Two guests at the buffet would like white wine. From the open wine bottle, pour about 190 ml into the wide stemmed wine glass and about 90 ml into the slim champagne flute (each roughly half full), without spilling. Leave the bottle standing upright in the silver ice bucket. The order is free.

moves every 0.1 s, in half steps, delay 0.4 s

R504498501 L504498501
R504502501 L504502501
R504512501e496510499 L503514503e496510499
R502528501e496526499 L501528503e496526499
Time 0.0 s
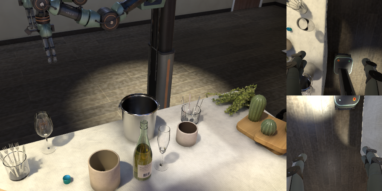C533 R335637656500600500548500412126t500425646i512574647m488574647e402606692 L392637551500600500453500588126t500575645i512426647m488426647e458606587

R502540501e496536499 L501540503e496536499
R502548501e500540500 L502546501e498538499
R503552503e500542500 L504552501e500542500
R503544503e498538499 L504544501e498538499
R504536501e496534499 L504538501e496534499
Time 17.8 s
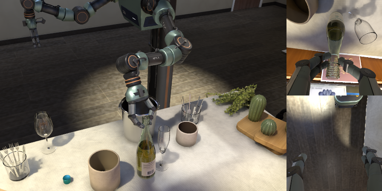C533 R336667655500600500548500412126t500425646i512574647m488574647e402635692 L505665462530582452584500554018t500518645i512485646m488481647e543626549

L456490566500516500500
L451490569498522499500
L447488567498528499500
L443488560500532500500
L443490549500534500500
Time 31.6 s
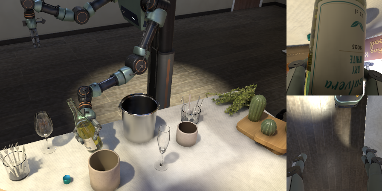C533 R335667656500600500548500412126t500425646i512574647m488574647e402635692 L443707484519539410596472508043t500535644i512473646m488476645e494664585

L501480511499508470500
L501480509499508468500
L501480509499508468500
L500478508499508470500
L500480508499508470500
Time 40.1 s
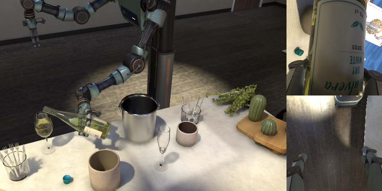C533 R335667656500600500548500412126t500425646i512574647m488574647e402635692 L442697487523512403539408498042t500534644i512473645m488476645e491665589

hold
hold
hold
hold
hold
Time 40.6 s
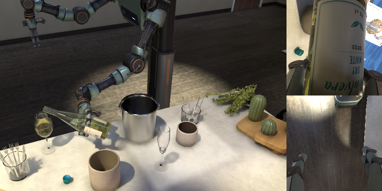C533 R335667656500600500548500412126t500425646i512574647m488574647e402635692 L442697487523512403539408498042t500534644i512473645m488476645e491665589

hold
hold
hold
hold
hold
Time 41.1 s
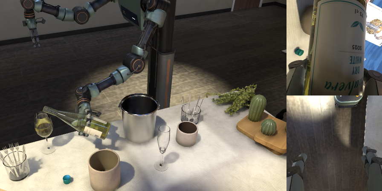C533 R335667656500600500548500412126t500425646i512574647m488574647e402635692 L442697487523512403539408498042t500534644i512473645m488476645e491665589

hold
hold
L511480497502498501500
L523468488501496503500
L537458476501494504500
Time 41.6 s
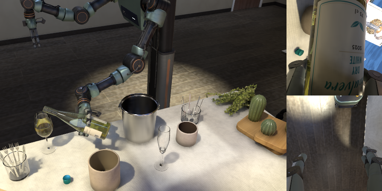C533 R335667656500600500548500412126t500425646i512574647m488574647e402635692 L442697487523512403539408498042t500534644i512473645m488476645e491665589

L548452469502494507500
L557442459501492509500
L565438453499492510500
L568440450499492510500
L571442447499494510500
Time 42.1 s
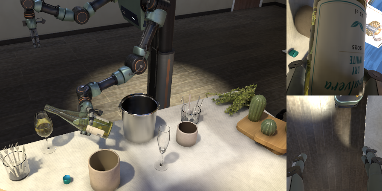C533 R335667656500600500548500412126t500425646i512574647m488574647e402635692 L446692484525512404541409499042t500534644i512473645m488476645e494666587

L571448447500496508500
L572450445500496508500
L572454445500496508500
L574456444500498508500
L576462446500500508500
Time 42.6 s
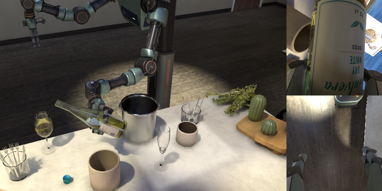C533 R336667656500600500548500412126t500425646i512574647m488574647e402635692 L464678470530513406549413503042t500534644i512473645m488476645e508663576

L576464444498500506500
L578468445499502504500
L580472445500502506500
L584476447500502506500
L585478449499504504500
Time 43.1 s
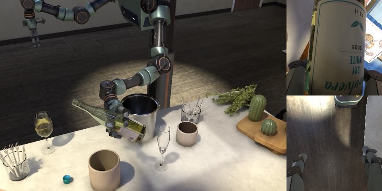C533 R336667656500600500548500412126t500425646i512574647m488574647e402635692 L482669455531514406555417506042t500534644i512473645m488476645e524655564

L586482454499506502500
L592486455502508501500
L594490462502508501500
L596496467501508498500
L598504476501510496500
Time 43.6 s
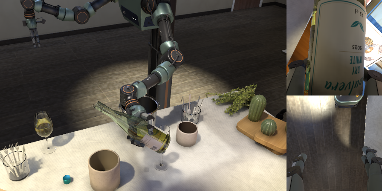C533 R336667655500600500548500412126t500425646i512574647m488574647e402635692 L506663437528513405560420507042t500534644i512473645m488476645e538643556

L598512487504512495500
L597520503504514493500
L595528517503514490500
L587536531501514490500
L582544545502514488500
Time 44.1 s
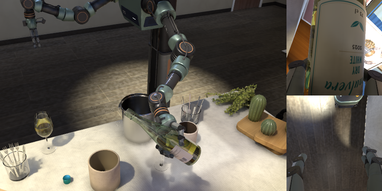C533 R336667656500600500548500412126t500425646i512574647m488574647e402635692 L532664425520512403560420502042t500534644i512473645m488476645e549632554

L569548555504514487500
L558548562502514486500
L550550566502514488500
L539544563501512490500
L529534553501510490500
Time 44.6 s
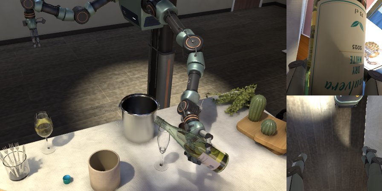C533 R336667656500600500548500412126t500425646i512574647m488574647e402635692 L556676430507512401553415493042t500534644i512474645m488476645e560627557

L522528545500508492500
L516520536500506494500
L511512526502504494500
L506502514501502496500
L502496507501502498500
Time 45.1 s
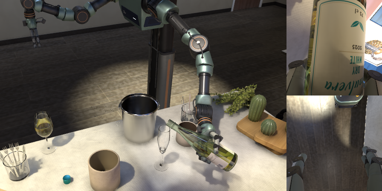C533 R336666656500600500548500412126t500425646i512574647m488574647e401635692 L568690446496513401542410487042t500534644i512474645m488476645e569629564

L501492504
hold
hold
L501488503501500496500
L501484503500500494500
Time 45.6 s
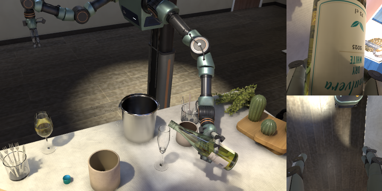C533 R336666656500600500548500412126t500425646i512574647m488574647e401635692 L570695451492512401539409486042t500534644i512474645m488476645e570632567

L501482503499500491500
L501480503497500489500
L502476501496500486500
L504472501495500484500
L506468502493500481500
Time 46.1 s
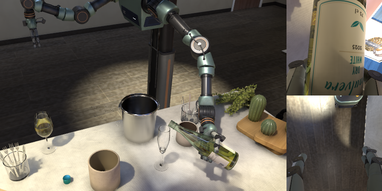C533 R336666656500600500548500412126t500425646i512574647m488574647e401635692 L571694451492512401537408486042t500534644i512474645m488476645e570631567

L506466502493500481500
L503464503493500481500
L501466503495500484500
L501466503494500486500
L501470504496500486500
